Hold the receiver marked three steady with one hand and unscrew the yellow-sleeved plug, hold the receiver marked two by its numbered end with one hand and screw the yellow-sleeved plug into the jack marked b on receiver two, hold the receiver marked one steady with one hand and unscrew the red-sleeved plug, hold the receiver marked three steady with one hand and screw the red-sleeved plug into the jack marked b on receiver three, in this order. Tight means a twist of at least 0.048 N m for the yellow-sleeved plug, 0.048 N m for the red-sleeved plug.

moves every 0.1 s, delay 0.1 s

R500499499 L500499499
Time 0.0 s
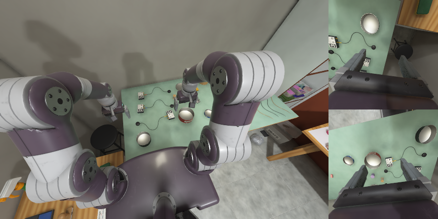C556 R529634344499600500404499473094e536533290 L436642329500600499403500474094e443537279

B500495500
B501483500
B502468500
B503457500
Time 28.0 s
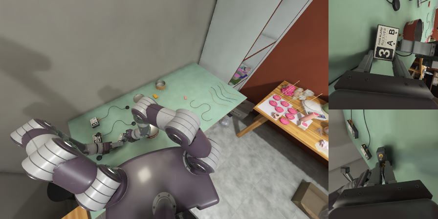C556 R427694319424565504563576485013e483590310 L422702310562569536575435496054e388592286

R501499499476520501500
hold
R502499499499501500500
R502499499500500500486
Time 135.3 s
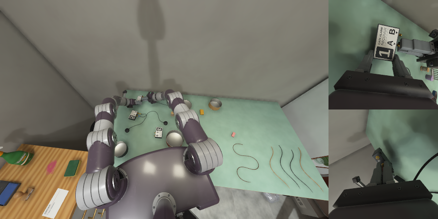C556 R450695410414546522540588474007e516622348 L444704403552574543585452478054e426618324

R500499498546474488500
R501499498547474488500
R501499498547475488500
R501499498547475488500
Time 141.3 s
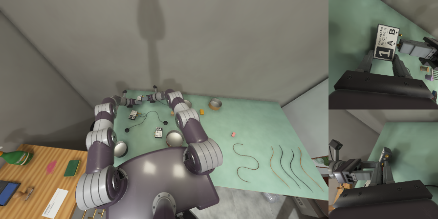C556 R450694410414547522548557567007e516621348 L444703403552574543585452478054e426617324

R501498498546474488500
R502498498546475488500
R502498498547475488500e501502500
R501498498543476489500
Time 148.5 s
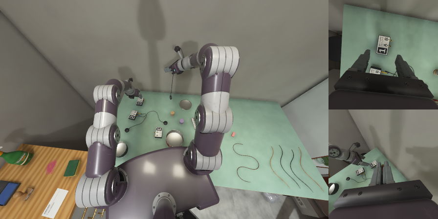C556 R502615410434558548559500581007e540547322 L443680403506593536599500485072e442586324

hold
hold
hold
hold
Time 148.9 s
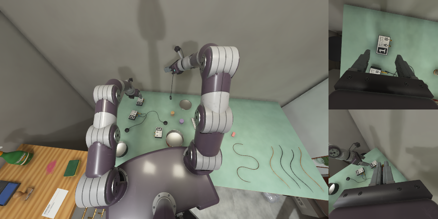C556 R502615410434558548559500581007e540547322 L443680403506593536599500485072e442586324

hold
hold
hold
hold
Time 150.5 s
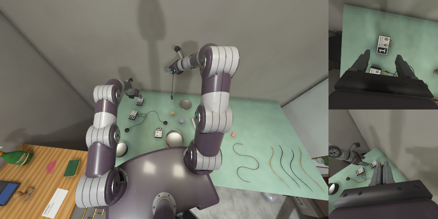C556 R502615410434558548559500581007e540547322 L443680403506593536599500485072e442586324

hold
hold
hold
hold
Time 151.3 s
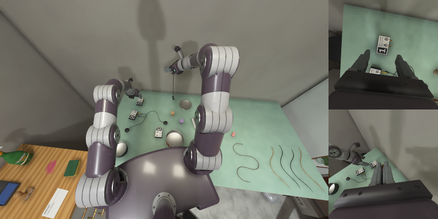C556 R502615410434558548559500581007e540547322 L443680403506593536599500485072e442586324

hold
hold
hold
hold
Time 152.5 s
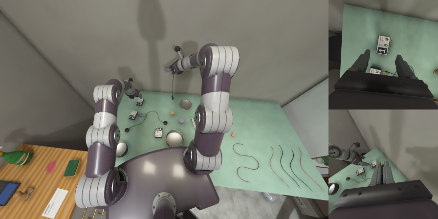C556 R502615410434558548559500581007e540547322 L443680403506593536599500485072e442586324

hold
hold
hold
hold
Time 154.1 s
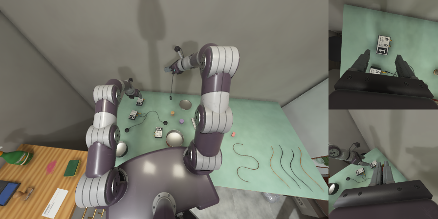C556 R502615410434558548559500581007e540547322 L443680403506593536599500485072e442586324

hold
hold
hold
hold
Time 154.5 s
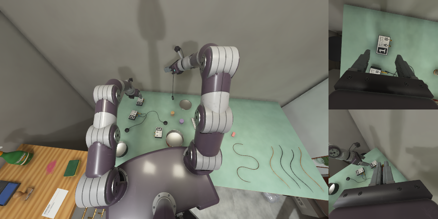C556 R502615410434558548559500581007e540547322 L443680403506593536599500485072e442586324

hold
hold
hold
hold
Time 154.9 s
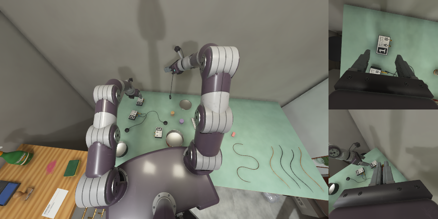C556 R502615410434558548559500581007e540547322 L443680403506593536599500485072e442586324

hold
hold
hold
hold
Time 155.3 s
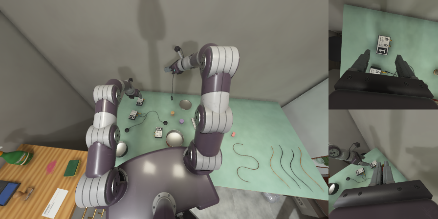C556 R502615410434558548559500581007e540547322 L443680403506593536599500485072e442586324

hold
hold
hold
hold
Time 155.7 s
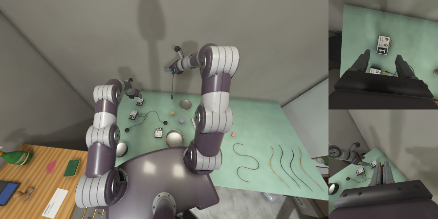C556 R502615410434558548559500581007e540547322 L443680403506593536599500485072e442586324

hold
hold
hold
hold
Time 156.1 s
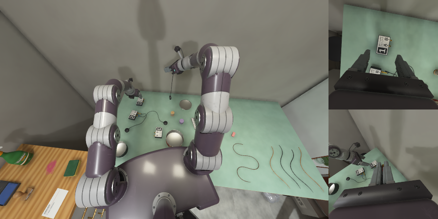C556 R502615410434558548559500581007e540547322 L443680403506593536599500485072e442586324

hold
hold
hold
hold
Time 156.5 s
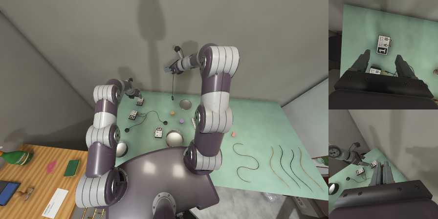C556 R502615410434558548559500581007e540547322 L443680403506593536599500485072e442586324

hold
hold
hold
hold
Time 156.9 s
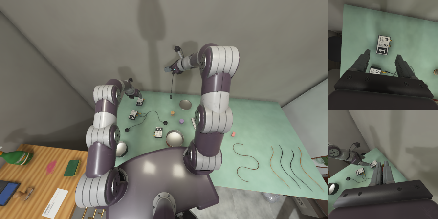C556 R502615410434558548559500581007e540547322 L443680403506593536599500485072e442586324

hold
hold
hold
hold
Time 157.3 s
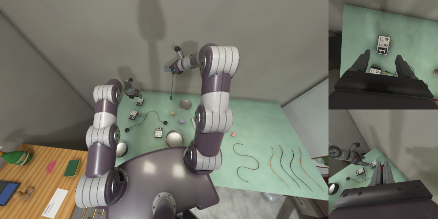C556 R502615410434558548559500581007e540547322 L443680403506593536599500485072e442586324

hold
hold
hold
hold
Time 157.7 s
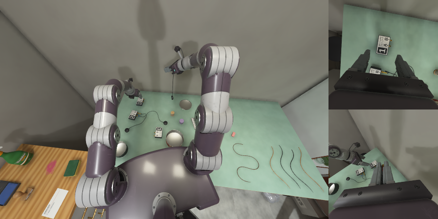C556 R502615410434558548559500581007e540547322 L443680403506593536599500485072e442586324

hold
hold
hold
hold
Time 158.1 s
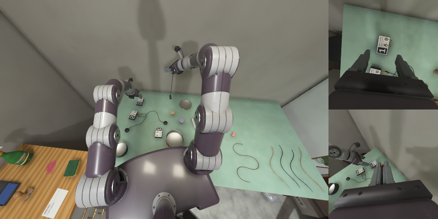C556 R502615410434558548559500581007e540547322 L443680403506593536599500485072e442586324

hold
hold
hold
hold
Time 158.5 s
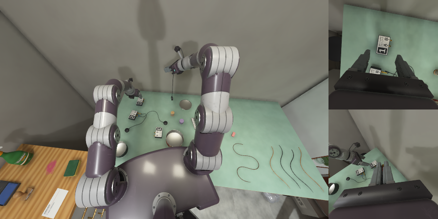C556 R502615410434558548559500581007e540547322 L443680403506593536599500485072e442586324

hold
hold
hold
hold
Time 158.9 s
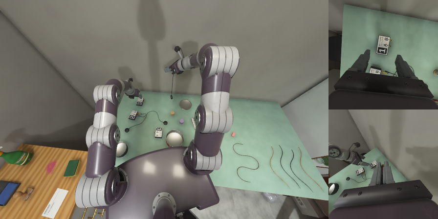C556 R502615410434558548559500581007e540547322 L443680403506593536599500485072e442586324

hold
hold
hold
hold
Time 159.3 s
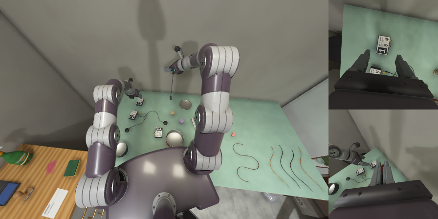C556 R502615410434558548559500581007e540547322 L443680403506593536599500485072e442586324

hold
hold
hold
hold
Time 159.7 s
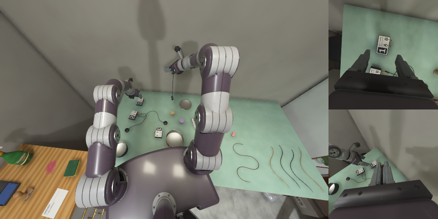C556 R502615410434558548559500581007e540547322 L443680403506593536599500485072e442586324

hold
hold
hold
hold
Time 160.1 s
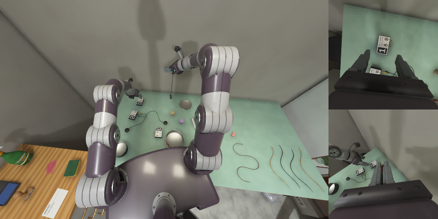C556 R502615410434558548559500581007e540547322 L443680403506593536599500485072e442586324

hold
hold
hold
hold
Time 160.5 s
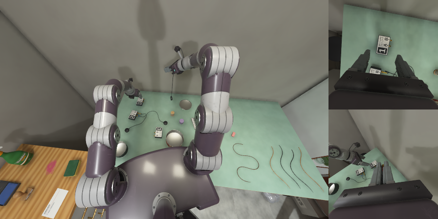C556 R502615410434558548559500581007e540547322 L443680403506593536599500485072e442586324

hold
hold
hold
hold
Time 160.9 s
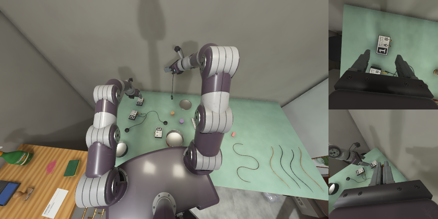C556 R502615410434558548559500581007e540547322 L443680403506593536599500485072e442586324

hold
hold
hold
hold
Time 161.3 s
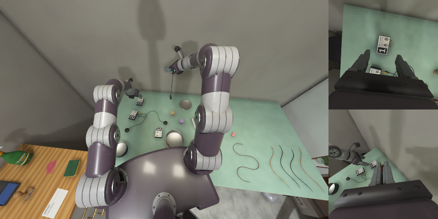C556 R502615410434558548559500581007e540547322 L443680403506593536599500485072e442586324

hold
hold
hold
hold
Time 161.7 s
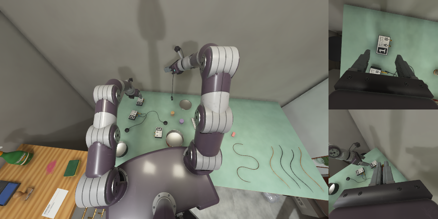C556 R502615410434558548559500581007e540547322 L443680403506593536599500485072e442586324

hold
hold
hold
hold
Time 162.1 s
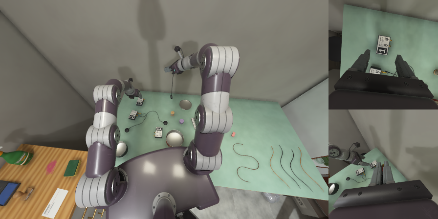C556 R502615410434558548559500581007e540547322 L443680403506593536599500485072e442586324

hold
hold
hold
hold
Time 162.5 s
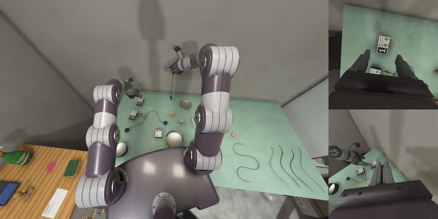C556 R502615410434558548559500581007e540547322 L443680403506593536599500485072e442586324

hold
hold
hold
hold
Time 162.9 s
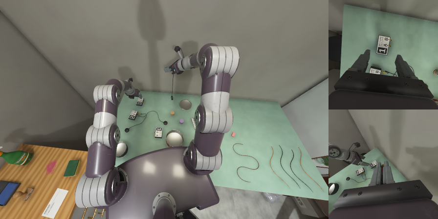C556 R502615410434558548559500581007e540547322 L443680403506593536599500485072e442586324

hold
hold
hold
hold
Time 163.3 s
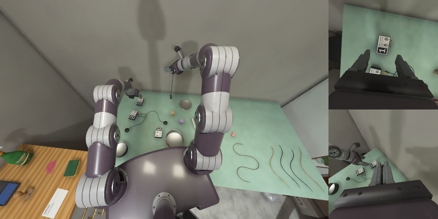C556 R502615410434558548559500581007e540547322 L443680403506593536599500485072e442586324

hold
hold
hold
hold
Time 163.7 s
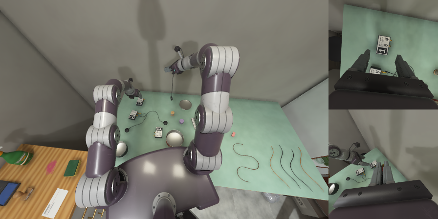C556 R502615410434558548559500581007e540547322 L443680403506593536599500485072e442586324

hold
hold
hold
hold
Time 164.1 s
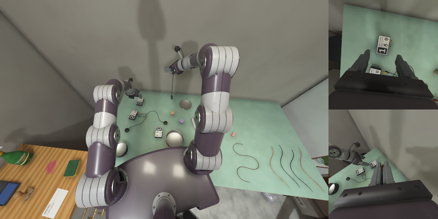C556 R502615410434558548559500581007e540547322 L443680403506593536599500485072e442586324

hold
hold
hold
hold
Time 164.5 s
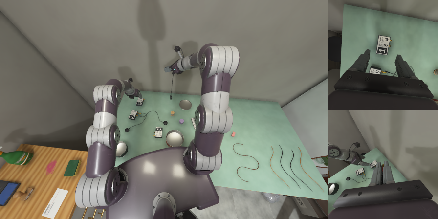C556 R502615410434558548559500581007e540547322 L443680403506593536599500485072e442586324

hold
hold
hold
hold
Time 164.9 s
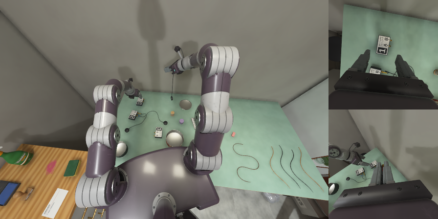C556 R502615410434558548559500581007e540547322 L443680403506593536599500485072e442586324

hold
hold
hold
hold
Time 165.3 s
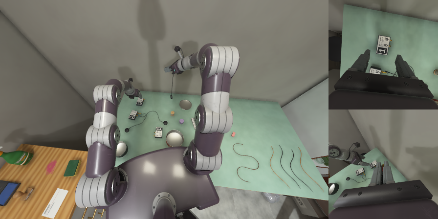C556 R502615410434558548559500581007e540547322 L443680403506593536599500485072e442586324

hold
hold
hold
hold
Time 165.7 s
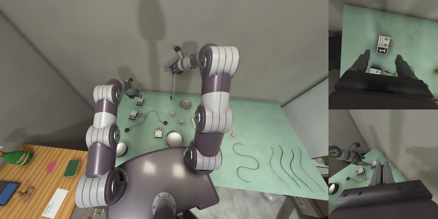C556 R502615410434558548559500581007e540547322 L443680403506593536599500485072e442586324

hold
hold
hold
hold
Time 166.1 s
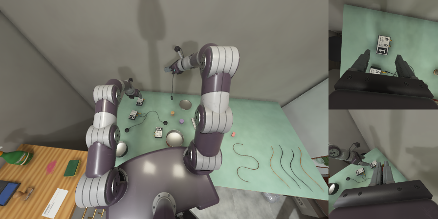C556 R502615410434558548559500581007e540547322 L443680403506593536599500485072e442586324

hold
hold
hold
hold
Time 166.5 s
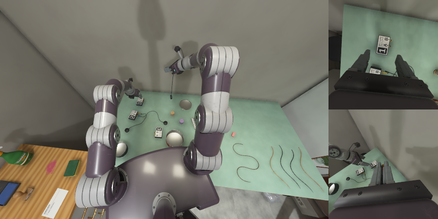C556 R502615410434558548559500581007e540547322 L443680403506593536599500485072e442586324

hold
hold
hold
hold
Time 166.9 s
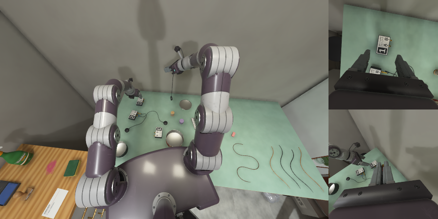C556 R502615410434558548559500581007e540547322 L443680403506593536599500485072e442586324

hold
hold
hold
hold
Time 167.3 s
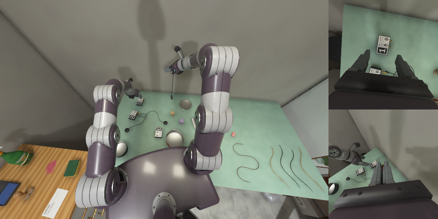C556 R502615410434558548559500581007e540547322 L443680403506593536599500485072e442586324

hold
hold
hold
hold
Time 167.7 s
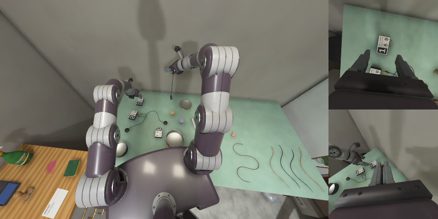C556 R502615410434558548559500581007e540547322 L443680403506593536599500485072e442586324

hold
hold
hold
hold
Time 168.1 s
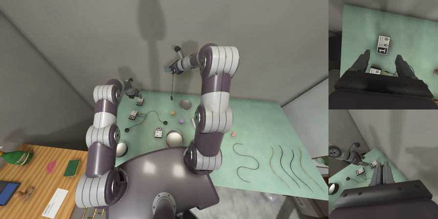C556 R502615410434558548559500581007e540547322 L443680403506593536599500485072e442586324

hold
hold
hold
hold
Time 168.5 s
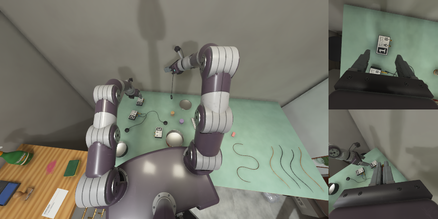C556 R502615410434558548559500581007e540547322 L443680403506593536599500485072e442586324

hold
hold
hold
hold
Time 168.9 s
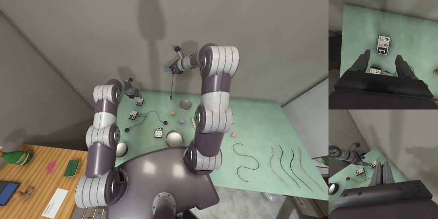C556 R502615410434558548559500581007e540547322 L443680403506593536599500485072e442586324

hold
hold
hold
hold
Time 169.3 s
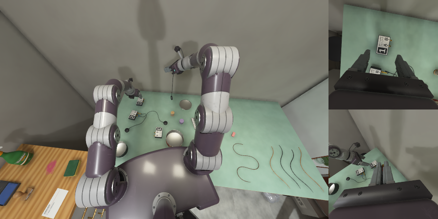C556 R502615410434558548559500581007e540547322 L443680403506593536599500485072e442586324

hold
hold
hold
hold
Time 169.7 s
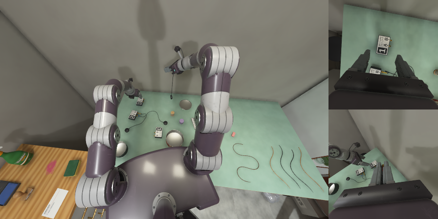C556 R502615410434558548559500581007e540547322 L443680403506593536599500485072e442586324

hold
hold
hold
hold
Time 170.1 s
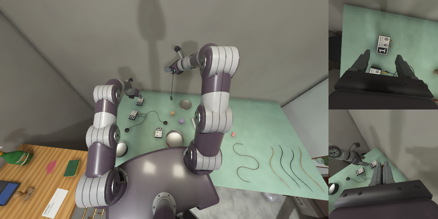C556 R502615410434558548559500581007e540547322 L443680403506593536599500485072e442586324

hold
hold
hold
hold
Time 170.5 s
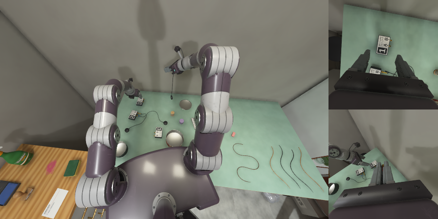C556 R502615410434558548559500581007e540547322 L443680403506593536599500485072e442586324

hold
hold
hold
hold
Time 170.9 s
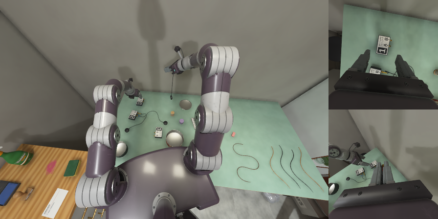C556 R502615410434558548559500581007e540547322 L443680403506593536599500485072e442586324

hold
hold
hold
hold
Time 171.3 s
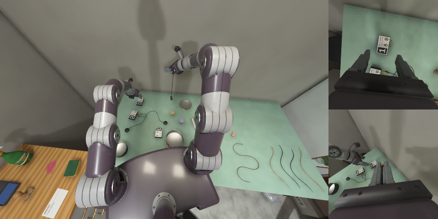C556 R502615410434558548559500581007e540547322 L443680403506593536599500485072e442586324

hold
hold
hold
hold
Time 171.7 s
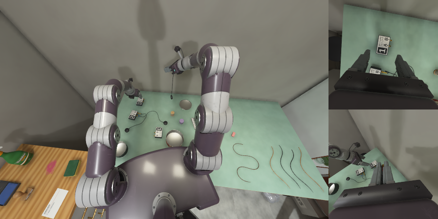C556 R502615410434558548559500581007e540547322 L443680403506593536599500485072e442586324

hold
hold
hold
hold
